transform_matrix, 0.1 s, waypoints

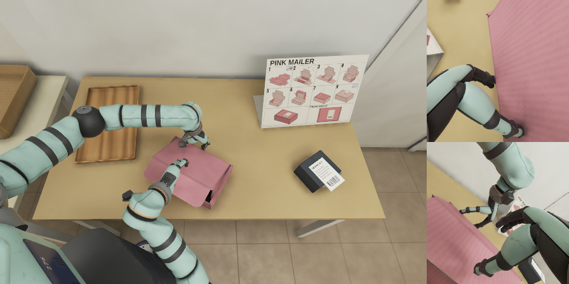R 422 62 188, 36 9 -93, 90 23 37, 68, tips 13 -1 105, 18 80 105, 4 79 105. L 563 141 90, -30 35 -89, -68 58 45, 80, tips 13 6 104, 18 -86 105, 3 -87 105. Base. Camera 273 -190 897, 39 31 -87, 67 -74 4
right matrix: -0.252 0.897 0.362 0.422 0.968 0.235 0.093 0.062 -0.001 0.374 -0.927 0.188; gripper: 0.068; thumb: 0.013 -0.001 0.105; index: 0.018 0.080 0.105; middle: 0.004 0.079 0.105
left matrix: -0.671 -0.679 -0.299 0.563 -0.739 0.578 0.345 0.141 -0.062 0.453 -0.890 0.090; gripper: 0.080; thumb: 0.013 0.006 0.104; index: 0.018 -0.086 0.105; middle: 0.003 -0.087 0.105
base: 0.000 0.000 0.000

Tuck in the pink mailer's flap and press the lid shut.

right matrix: -0.258 0.885 0.388 0.426 0.966 0.237 0.102 0.064 -0.002 0.401 -0.916 0.185; index: 0.018 0.079 0.105; middle: 0.004 0.080 0.105
left matrix: -0.676 -0.676 -0.293 0.561 -0.734 0.585 0.345 0.142 -0.062 0.448 -0.892 0.093; gripper: 0.077; thumb: 0.015 0.003 0.104; index: 0.018 -0.087 0.105; middle: 0.004 -0.086 0.105
